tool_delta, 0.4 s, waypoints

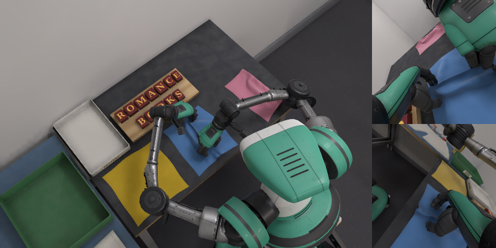R 44 1500 614, 1 100 -1, -77 0 -63, 38, tips 15 20 124, 24 73 126, 6 73 125, -10 40 66, -22 39 59. L -52 1500 738, 1 100 0, -78 1 -63, 38, tips 15 -20 124, 24 -74 125, 7 -73 125, -10 -40 66, -21 -39 60. Base. Camera 1520, -3 90 44, 100 4 0

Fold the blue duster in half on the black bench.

R500499506500500500501t500500500i500500500m500500500r500500500l500500500 L499500505t500500500i501499500m500500500r500500499l500500500 B500500500
